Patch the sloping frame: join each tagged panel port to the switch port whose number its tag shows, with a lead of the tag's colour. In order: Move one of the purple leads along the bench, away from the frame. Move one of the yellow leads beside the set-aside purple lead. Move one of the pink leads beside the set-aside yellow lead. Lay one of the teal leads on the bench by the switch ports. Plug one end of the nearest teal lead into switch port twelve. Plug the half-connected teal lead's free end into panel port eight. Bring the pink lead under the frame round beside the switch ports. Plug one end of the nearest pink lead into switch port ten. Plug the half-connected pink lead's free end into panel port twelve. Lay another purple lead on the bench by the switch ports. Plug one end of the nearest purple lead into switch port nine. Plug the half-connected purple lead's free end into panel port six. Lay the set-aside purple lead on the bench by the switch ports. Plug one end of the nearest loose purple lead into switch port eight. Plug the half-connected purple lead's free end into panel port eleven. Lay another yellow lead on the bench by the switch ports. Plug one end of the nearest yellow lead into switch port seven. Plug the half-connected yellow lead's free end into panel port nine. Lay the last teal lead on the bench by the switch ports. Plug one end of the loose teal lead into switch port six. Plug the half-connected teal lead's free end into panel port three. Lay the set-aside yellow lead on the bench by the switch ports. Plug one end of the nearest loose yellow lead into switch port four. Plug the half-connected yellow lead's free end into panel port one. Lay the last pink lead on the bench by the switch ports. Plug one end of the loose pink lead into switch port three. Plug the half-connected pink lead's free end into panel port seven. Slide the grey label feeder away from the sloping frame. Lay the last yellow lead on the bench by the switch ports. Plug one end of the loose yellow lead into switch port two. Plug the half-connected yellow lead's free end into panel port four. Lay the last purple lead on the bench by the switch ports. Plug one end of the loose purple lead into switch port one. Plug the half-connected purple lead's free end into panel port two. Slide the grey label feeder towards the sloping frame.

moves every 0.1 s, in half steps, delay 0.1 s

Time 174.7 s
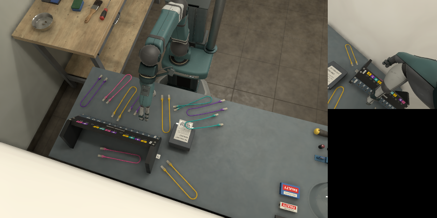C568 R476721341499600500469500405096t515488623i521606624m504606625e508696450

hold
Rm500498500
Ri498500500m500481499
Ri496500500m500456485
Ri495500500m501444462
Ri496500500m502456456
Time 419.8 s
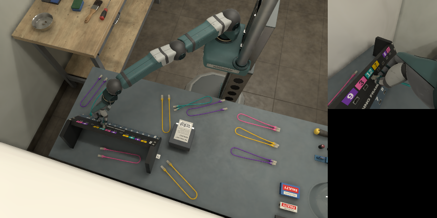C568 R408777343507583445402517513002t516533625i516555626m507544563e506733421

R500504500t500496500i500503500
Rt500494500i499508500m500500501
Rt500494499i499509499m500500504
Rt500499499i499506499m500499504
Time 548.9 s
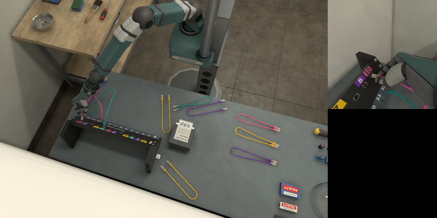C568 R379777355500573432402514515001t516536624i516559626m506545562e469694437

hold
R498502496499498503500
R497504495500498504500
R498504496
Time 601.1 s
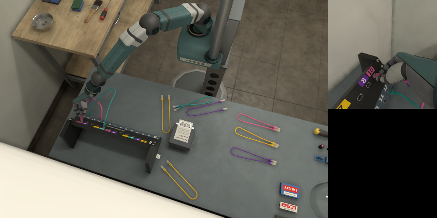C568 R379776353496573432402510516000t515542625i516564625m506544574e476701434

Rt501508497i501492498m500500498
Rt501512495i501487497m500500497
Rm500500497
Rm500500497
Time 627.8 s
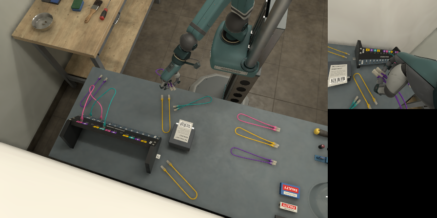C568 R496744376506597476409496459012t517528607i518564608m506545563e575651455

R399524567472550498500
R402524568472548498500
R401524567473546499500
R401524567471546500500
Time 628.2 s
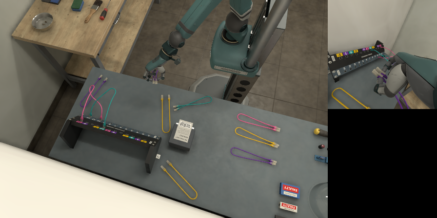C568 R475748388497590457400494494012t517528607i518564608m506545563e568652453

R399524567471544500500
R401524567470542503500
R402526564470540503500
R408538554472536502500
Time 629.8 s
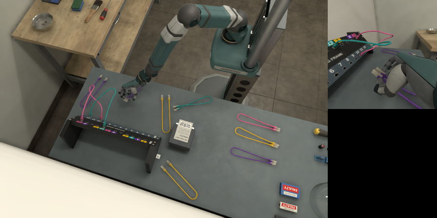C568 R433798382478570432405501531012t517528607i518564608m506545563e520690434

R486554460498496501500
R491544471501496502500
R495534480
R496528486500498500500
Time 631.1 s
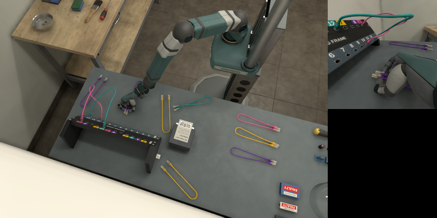C568 R430813372481570431404500527012t517527607i518564608m506545563e514707427

Rt499495500i499505500
Rt499492500i499509500m500499504
Rm500498507
Rt499494500i499507500m500499508
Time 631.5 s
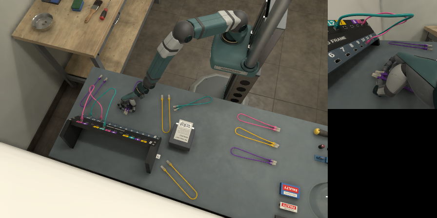C568 R430813372481570431404500527019t517523607i517568608m506545563e514707427

R500500500t499497499i499504499m500500507
R502492504t499499499i499502499m500501508
R502480508498502501500t500502499i500498499m500500504
R504474518493506503500t500506499i501493499m500500499
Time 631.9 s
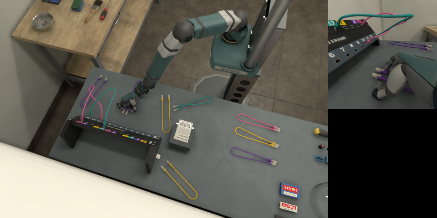C568 R430813372481570431404500527026t516518607i516575607m506543571e514707427

R505476529484512508500t500501500i500499500m500500499
R504478540474516510500t500501500i500500501
R503480549466520512500t500498501m500500502
R502482550464520513500t500499500i500498500m500500501
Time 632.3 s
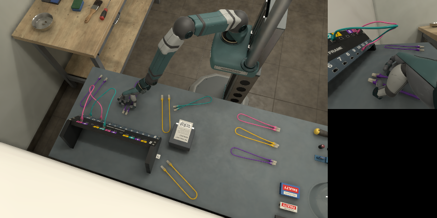C568 R430807378473562426406500534022t516521606i517572607m506543573e514703430

R502486546467518514500t501503500i501495499m500500498
R502490537474512510500t501507499i501492498m500500497
R501492526481508507500t501500500i500501500m500500499
R501494515489504505500t500499500i499504501m500500502
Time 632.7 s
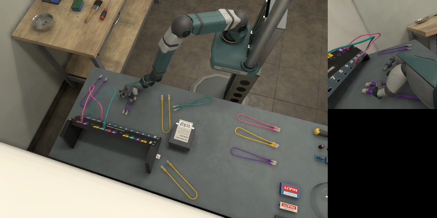C568 R430803387459541419411501546018t517522606i517568607m506544572e512705433

R501498506495502503500
hold
hold
Rt500500501i500501501
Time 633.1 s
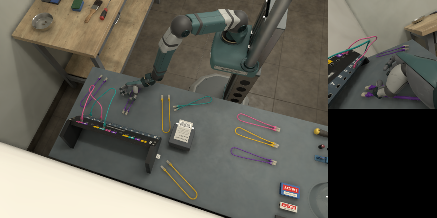C568 R430802389456536418412502548021t517522606i517572608m506544574e512706433

Rt501497505i499505507
Rt502487515i498516516
Rt500479517i499527515
Rt498473512i500527508
Rt498478504i501516501
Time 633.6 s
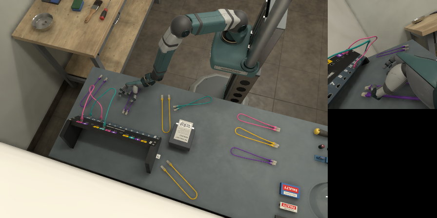C568 R430802389456536418412502548048t518506622i515594624m506544574e512706433

hold
Rt499495499i500502500
Rt499498499
hold
R501498506
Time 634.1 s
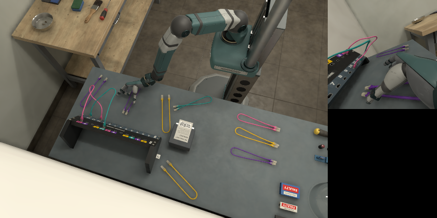C568 R430802389456536418412502548071t516489623i515606624m506544574e512706433

R505494520500502500500t500499500
R512488534500504500500t500513502i500486502
R516474543500506500500t500517502i500482502
R523460540t500515501i500484501
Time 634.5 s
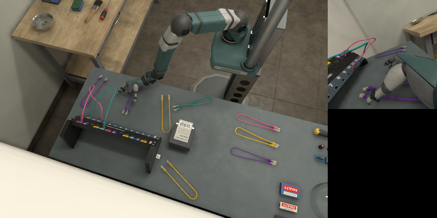C568 R431801392455536418413502549069t515490623i515603624m506544574e512704435

R543450517500500500500t500509500i500489500
R569454492500494500500t500509499i500489500
R597480472500488500500t500512500i500488500
R617506462500484500500t500511500i500488500
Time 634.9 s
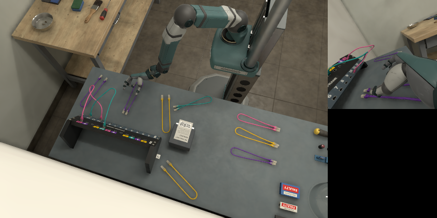C568 R438793397454536419413502550044t515505625i515586625m506544574e517693437

R629520459500482500500t500511500i500488500
R631520458498482501500t500509500i500489500
R629520459498480501500t500509500i500495500
R621520456500478500500t500499500i500497500
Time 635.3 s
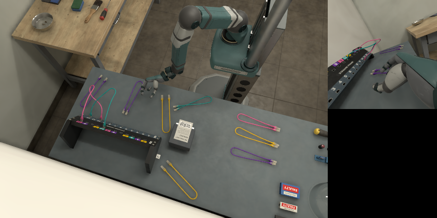C568 R465794390464536414408502539022t515520625i515570626m506544574e521691430

R600522450500480500500t500504499i500493499m500500499
R575520447500482500500t500504500i500498500m499500500
R549516455499486498500t500506499i500496499m500500499
R531510468499490498500t500501500i500502500m500500501
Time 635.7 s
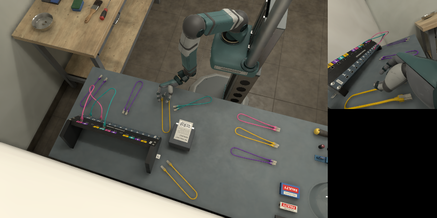C568 R486798381476536410404501526014t515524624i515563625m506543574e525694421

R516504483t500502500
hold
Rt500501500
hold
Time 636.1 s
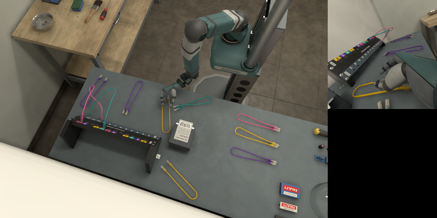C568 R490800377480536409403502522012t515528624i516565625m506544575e527695417

B502500500
B511500497
B526500493
R496502500500500500500 B541500489
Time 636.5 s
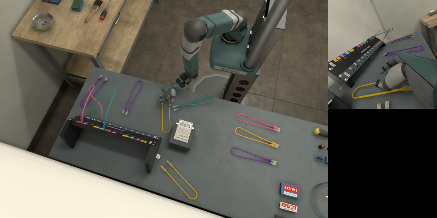C568 R488800378480536409403502522012t515528624i516565625m506544575e525695418

B552499485
R500500500 B557499484
B556499485
B549499489
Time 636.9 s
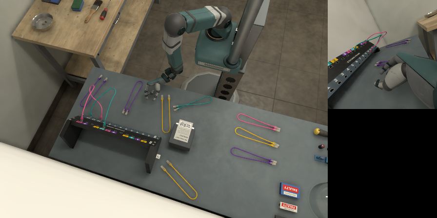C568 R464800389476536410403502526012t515528624i516565625m506544575e505695427

B537500491
B521500496
B510500499
B514500502
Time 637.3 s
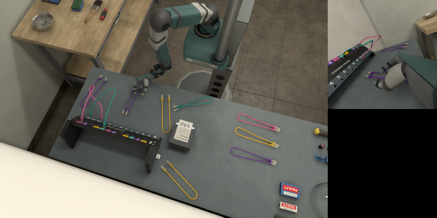C568 R449800396475536410404502528012t515528624i516565625m506544575e489695434

B530500506
B546500509
B555500511
B557500512
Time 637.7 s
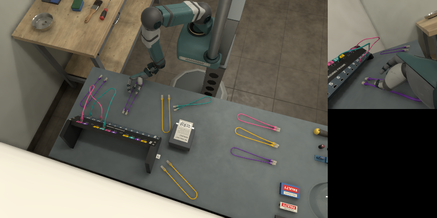C568 R440800398475536410404502527012t515528624i516565625m506544575e479695437

B554500511
B545500509
B531500507
B514500504
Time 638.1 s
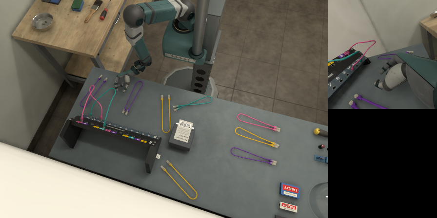C568 R421800402478536409403502524012t515528624i516565625m506544575e459695441

hold
hold
hold
hold
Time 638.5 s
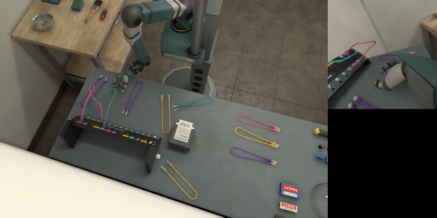C568 R419800402479536409403502523012t515528624i516565625m506544575e456695442

hold
hold
R495482504
R491462509500502500500
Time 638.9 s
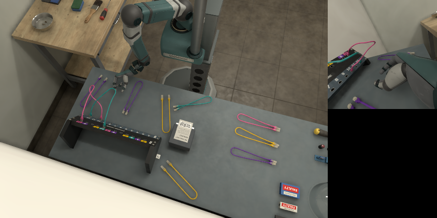C568 R419800402479536409403502524012t515528624i516565625m506544575e456695442

R487436515500504500500
R484414518500506500500
R488392512
R502378499500500500500
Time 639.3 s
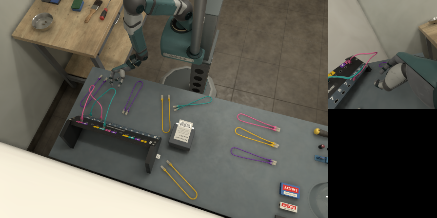C568 R416788405476536410404502526012t515528624i516565625m506544575e461683448

R527380474500492500500
R553396448500484500500
R572416427500476500500
R579440419500474500500
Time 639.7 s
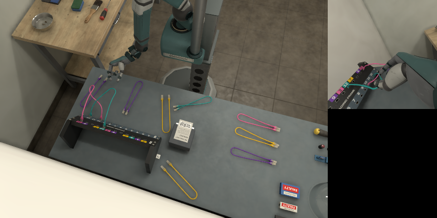C568 R423762398483536408402502520012t515528624i516565625m506544575e480663459

R567504431500478500500
R549572450498484501500
R528622469500490500500
R513636485
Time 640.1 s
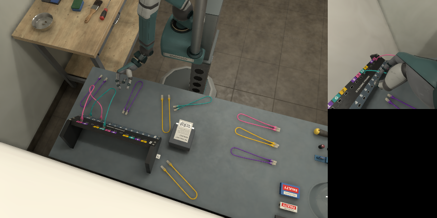C568 R435763387494536407400502507012t515528624i516565625m506544575e485663454

R505636497
R499630503
R485606509500504500500
R472576515500508500500
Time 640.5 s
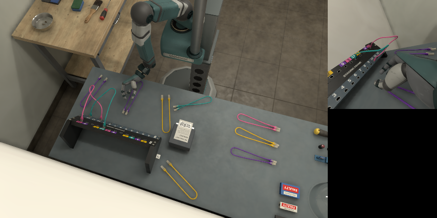C568 R436794385496536407400502505012t515528624i516565625m506544575e469686436

R465542519500508500500
R468522517500508500500
R478508510
hold
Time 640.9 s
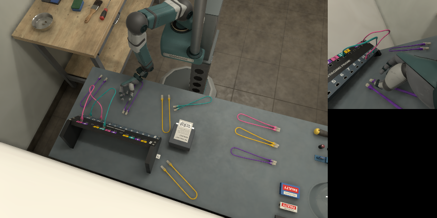C568 R430803388491536407401502510012t515528624i516565625m506544575e462698433

hold
hold
R500510504
R501520506
R501526506
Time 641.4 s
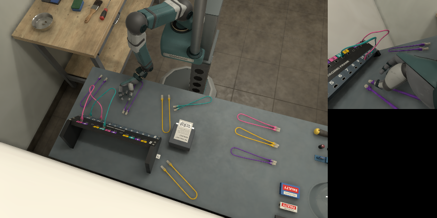C568 R429803389490536407401502511012t515528624i516565625m506544575e461699434

R502526504500500500500
R502524504
R500518500t500494500i500507500
R500510500t500490500i500511500
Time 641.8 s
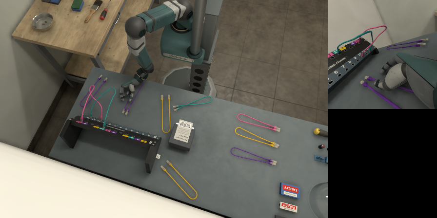C568 R429809390490536407401502511012t515528624i516565625m506544575e459704432

R503504501
R504500500
R506500499
R506500499
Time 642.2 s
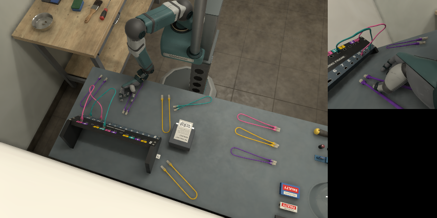C568 R430810390490536407401502511026t515519624i516576625m506544575e459706432

R504500500500500500500
hold
R502500499t500505500i500495500
Ri500490500
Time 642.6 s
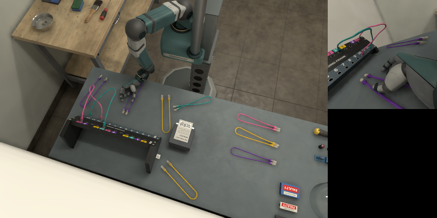C568 R430810389491536407401502511027t515518624i516576625m506544575e459706431

R502500499500500500500t500505500
Rt500504500i500496500
Rt500504500i500497500
hold
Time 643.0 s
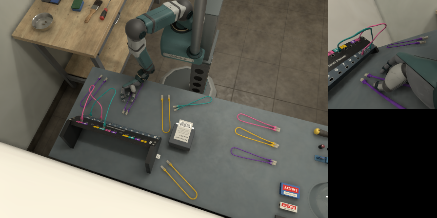C568 R431810389491536407401502510017t516524624i516567625m506543575e459706431

Rt500504500
Ri500497499m500500499
Ri499500500
Rt500503499i500496499
Rt499500500i500501500
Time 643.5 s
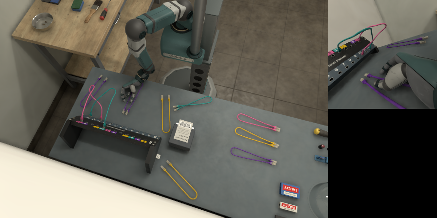C568 R431810389491536407401502510012t516527624i516565625m506543574e459706431

Ri500501500m500500501
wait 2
R499486498
R497476493
R493480477499498503500
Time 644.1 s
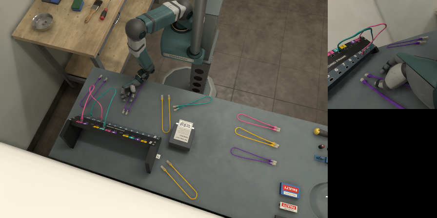C568 R431809389491536407401502510012t515528624i516566625m506543575e460705431

R488494461499496503500
R486502451499494503500
R487502453
R490508465500496500500
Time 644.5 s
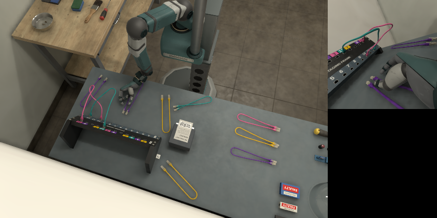C568 R429807382493535407400500508012t515528624i516566625m506543575e461703430

R492514479
R496516491
R499514498
Rt499500500
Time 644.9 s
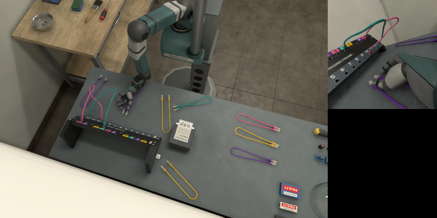C568 R427809377495535407400500506012t516528624i516566625m506543575e462706429

hold
Rt497499500
Rt496499500
R498504501t495498500
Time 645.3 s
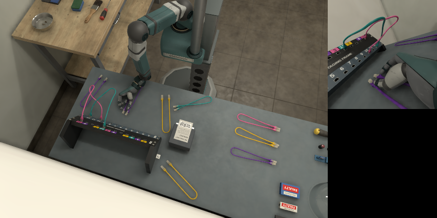C568 R427810377495535406400501506011t518529624i516566625m506543575e462706428

R498506501
R498508501t494498500
Rt494497501
Rt493497501
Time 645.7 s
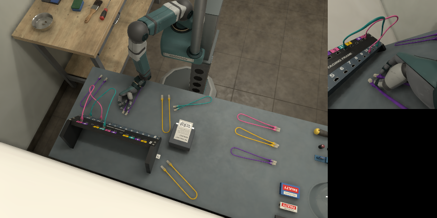C568 R428810377495535406400501506010t518529624i516566625m506543575e462707428

Rt492497501
Rm500500499
Rt495498500
hold
Rt497506500i500497501
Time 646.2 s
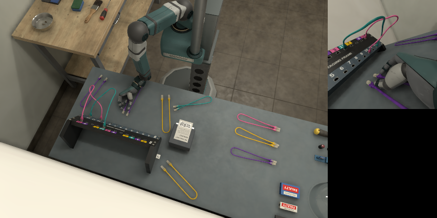C568 R428810377495535406400500506012t516528625i516565625m506544574e462707428

Rt499506500
Rt499507499i500496500
Rt499508499i500493499
hold
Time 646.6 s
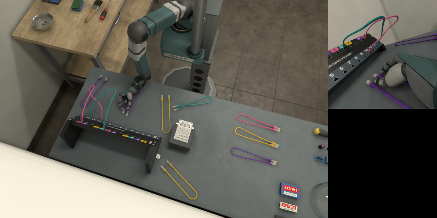C568 R427811377495535406400500506005t516533625i516563626m506543574e462707428

R500504500500500500500i500494500m500500501
Rt499503499i500496499
Rt499509496i501490496m500500498
Rt500518494i502482493m500500497
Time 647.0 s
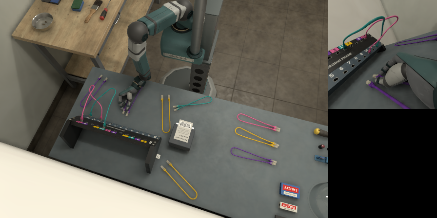C568 R427810377495535406400500506002t516535625i516560626m506543574e461707428

Ri503482494
Rm500500497
Rm500500497
Rm500500497
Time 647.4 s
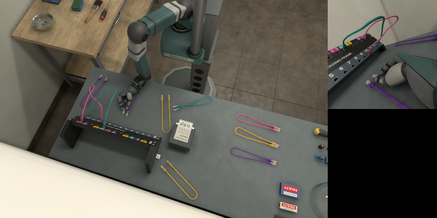C568 R427811377495535406400500506000t517537625i517559626m506544571e461707428

Rm500500497
hold
Rm500500497
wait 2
R500496500m500500497
R498488501
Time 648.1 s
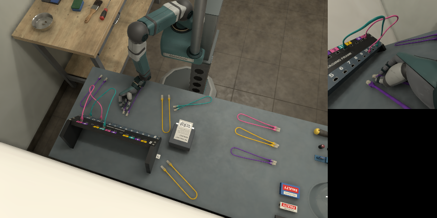C568 R427811377495535406400500506000t517537625i517559626m506544567e461707428

R492480506500502500500t500515495i501485494m500500497
R480478514502504499500t500510497i500489497m500500497
R466482522504508498500t501508498i501491497
R454486528504510498500m500500499
